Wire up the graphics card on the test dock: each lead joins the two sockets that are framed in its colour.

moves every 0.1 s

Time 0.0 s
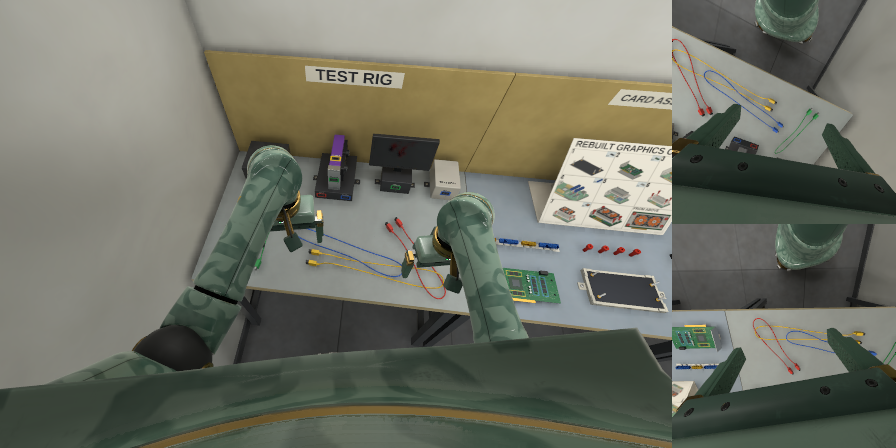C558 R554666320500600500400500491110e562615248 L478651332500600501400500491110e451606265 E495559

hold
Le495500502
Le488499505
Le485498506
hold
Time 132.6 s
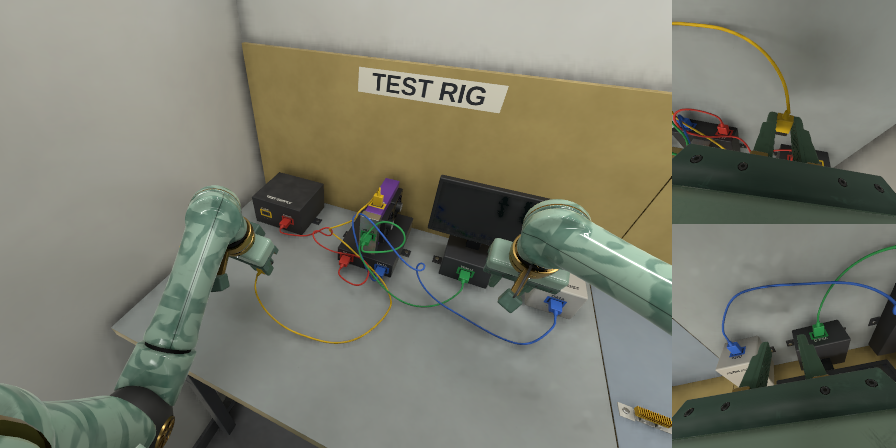C541 R582623346515593533410499544036e602566261 L464630363515594532410500543020e437614286 E525541

B500549499
B500544499
B500537500
B500530500
B500523500
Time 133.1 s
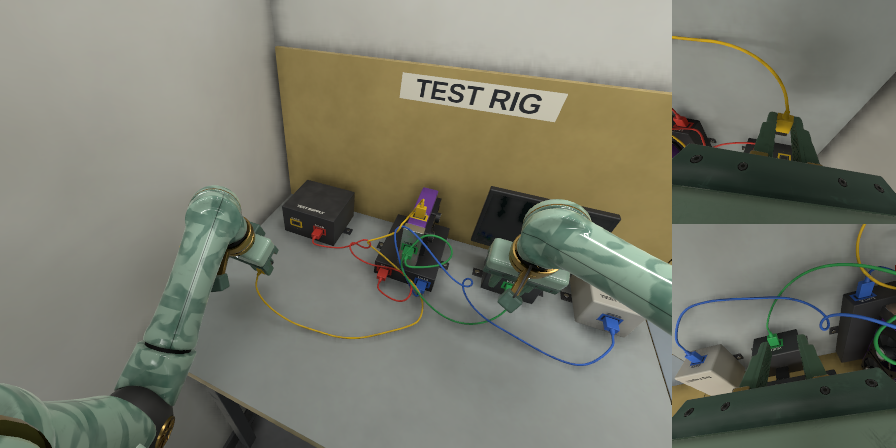C541 R582623346515593533410499544036e603566261 L464630363516594532410500543020e438614285 E525541

B500515500
B500506500
hold
hold
hold
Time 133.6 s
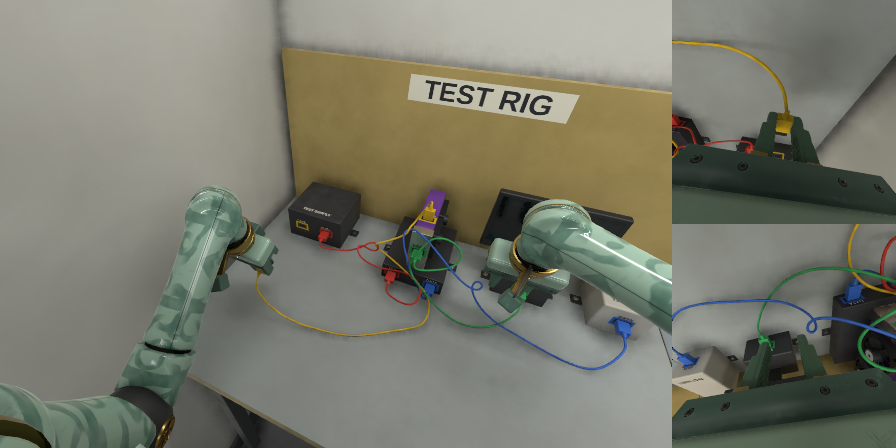C541 R582623346515593533410499544036e602566262 L464630363515594532410500543020e437614286 E525541

hold
hold
hold
L504502508
L507505519
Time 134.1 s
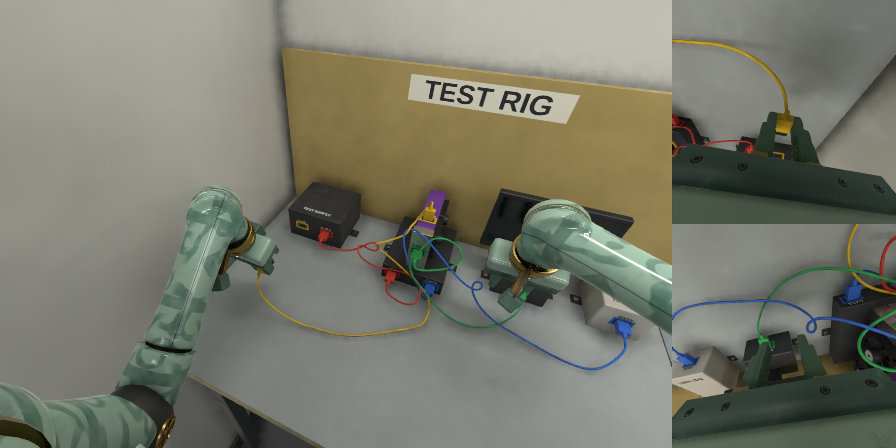C541 R582623346515593533410499544036e602566262 L464630364515594532410500543020e438614287 E525541

L511508528
L514510534
L516511538501499500500
L516511538
L514509534
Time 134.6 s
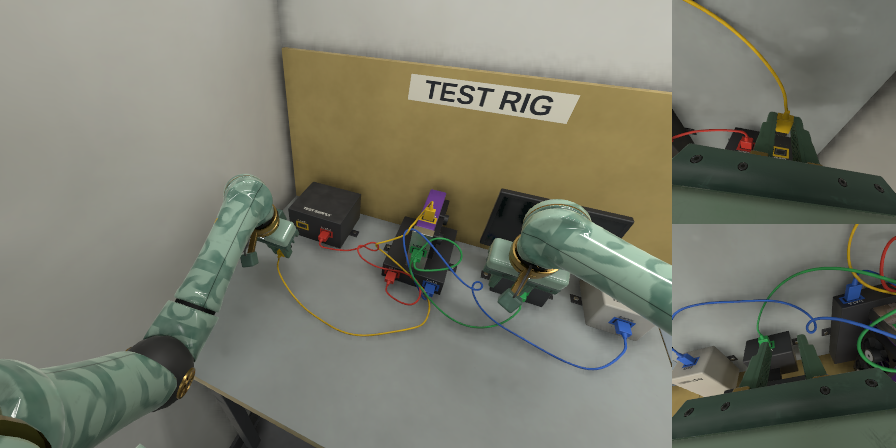C541 R582623346515593533410499544036e602566261 L473636383515594531410500543020e442607300 E525541

L512507528
L509505520
L506503514
L503501508
hold
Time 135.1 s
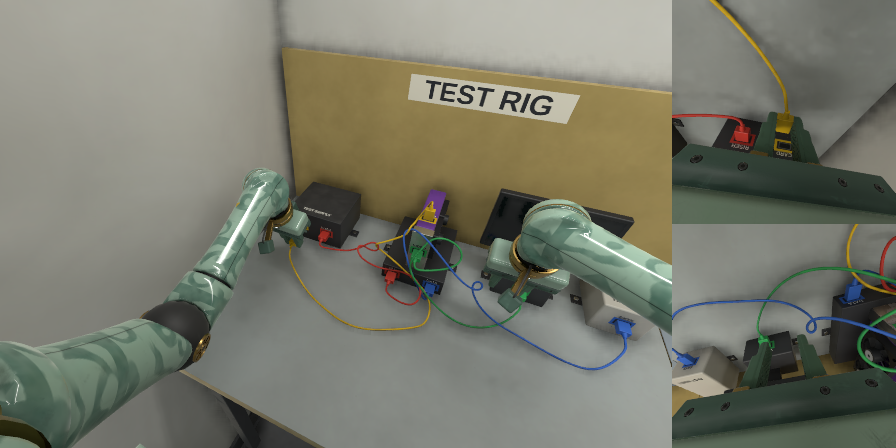C541 R582623346515593533410499544036e602566261 L477639393515594532410500543020e446601308 E525541

hold
hold
L498498509501499500500
L496496519
L498497518
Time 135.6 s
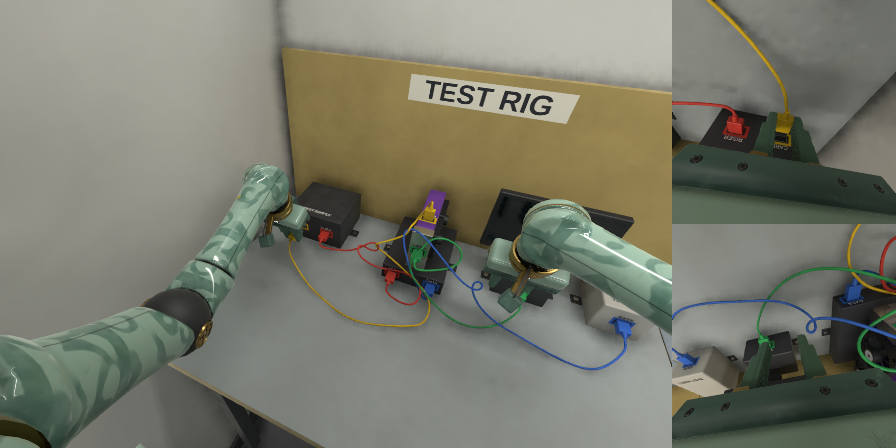C541 R582623346515593533410499544036e602566261 L477638399515593532409500542020e447598311 E525541

L502500512
L503501507501500499500
L502501506
L501502504
L501501503
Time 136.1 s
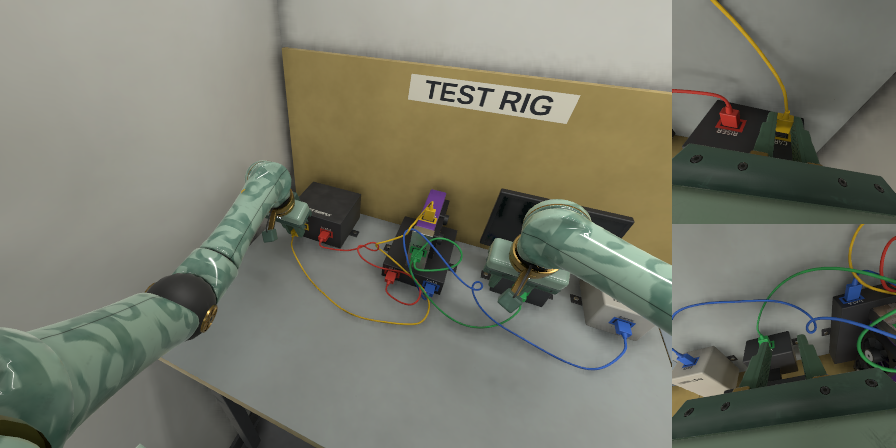C541 R582623346515593533410499544036e602566261 L478640402516593533409500542020e448594315 E525541

L501501503
L501501503
L501501503
L501499503
L502499503501500500500
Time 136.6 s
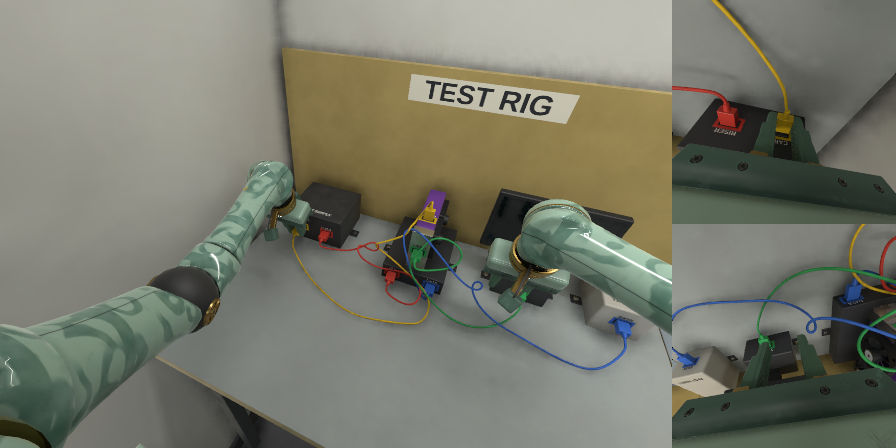C541 R582623346515593533410499544036e602566262 L478640404515593533410500543020e449592317 E525541

L503498505502500499500
L503498506
L503498508502499499500
L503498509503499499500
L504498511
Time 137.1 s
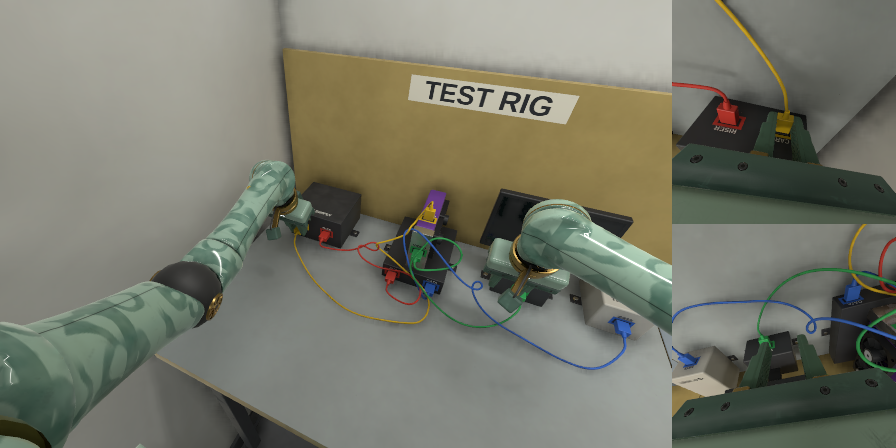C540 R582623346515593533410499544036e603566262 L479640406516593533410500543020e450591318 E525541

hold
hold
hold
hold
L500497502501499500500
L499497498499499500500
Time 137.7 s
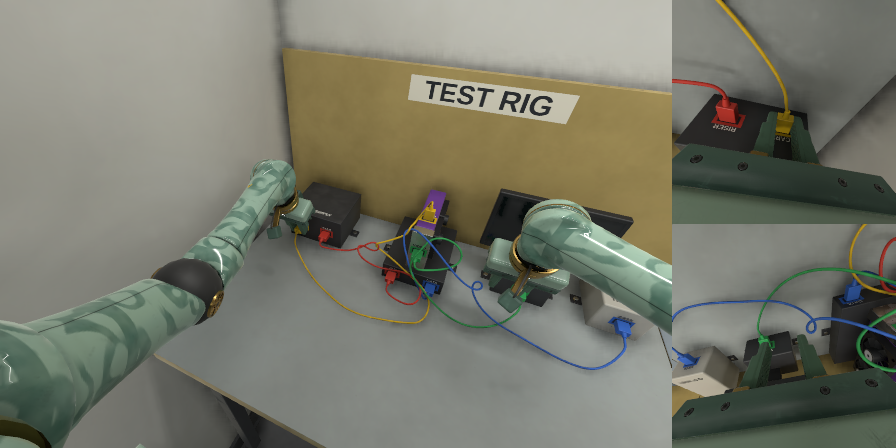C541 R582623346515593533410499544036e603566262 L480640406516593533410500543020e451590318 E525541

L499497497
L499497498499500500500
hold
L499497498
R499499497
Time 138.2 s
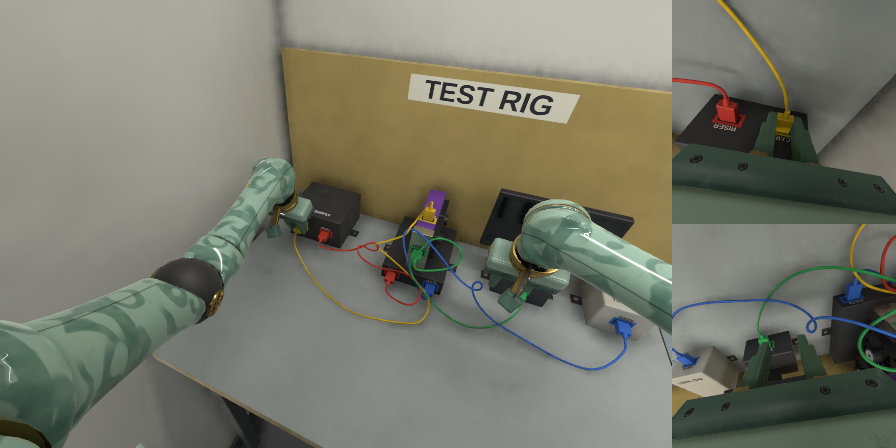C541 R582623346515593533410499544036e602566261 L479640405515594532409500542020e451590318 E525541

R496499490 L499497499
R492499481 L499498499500500500516
R488499472
R484499466 L499498499
R482500461
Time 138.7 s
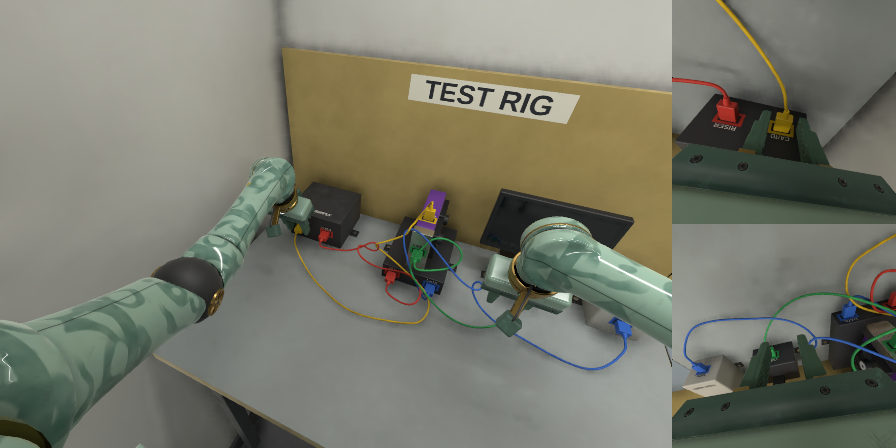C541 R577623335515593534410499544036e608567256 L479640406515594532409501542036e451589318 E525541

R482500460 L500498499
R483500463 L497491493
R485500469 L494484485
R489500475 L490480477
R492500481 L487478470
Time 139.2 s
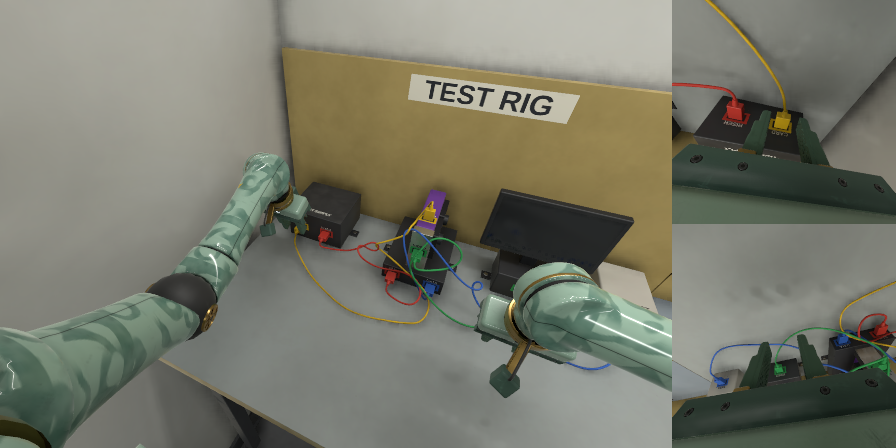C541 R568623317515593534410499544036e613568249 L477634400516593532409500542036e448595314 E525541

R495499490 L483478461
R498499497 L480480455
L479485454
L480489456
L483493460
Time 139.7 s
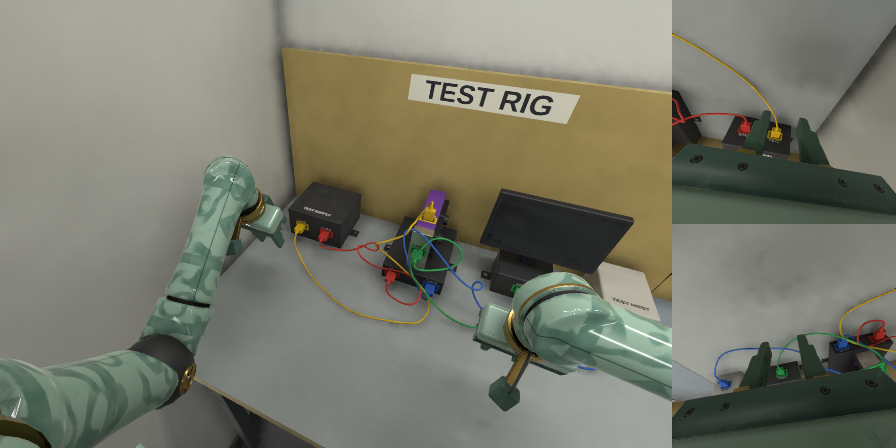C541 R567623314515593533410499544036e614568249 L466624377516593533409500542036e442608298 E525541

L486495467
L488497473
L492499481
L495500489
hold
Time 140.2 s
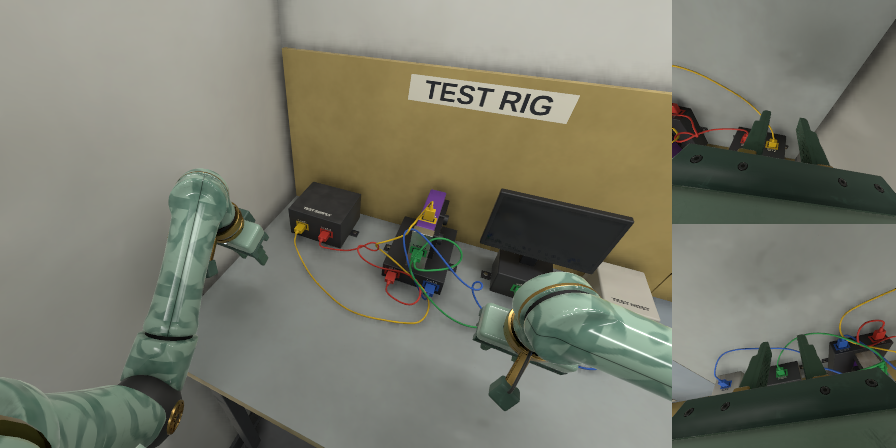C541 R567623315515593533410499544036e614568249 L460623365515593532409500542036e439613289 E525541

hold
hold
hold
hold
hold
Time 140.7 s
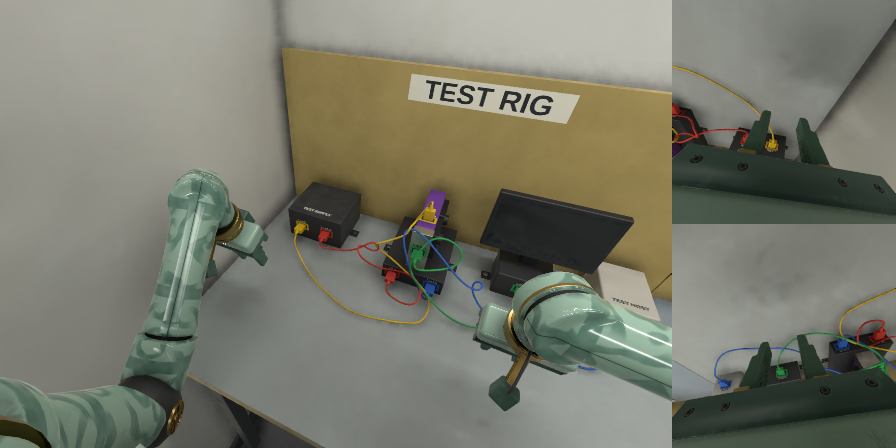C541 R567623315515593533410499544036e614568249 L460623364515594532409501542036e440613289 E525541

hold
hold
hold
hold
hold
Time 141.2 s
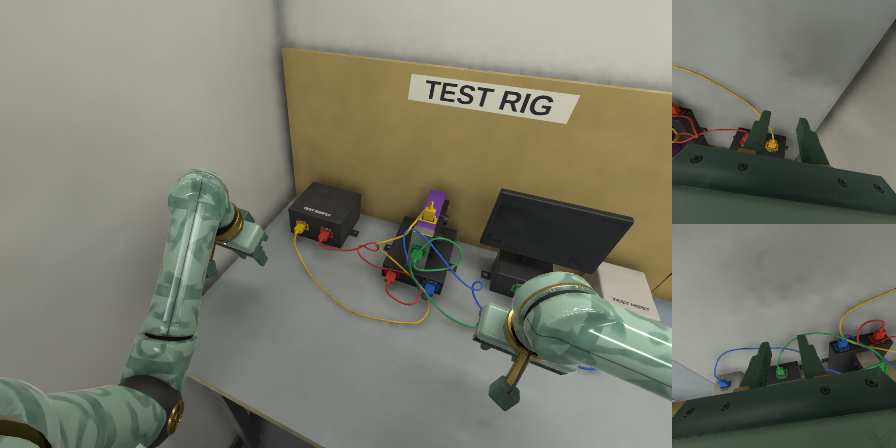C541 R567623315515593533410499544036e614568249 L460623364515594532409501542036e440613289 E525541

done
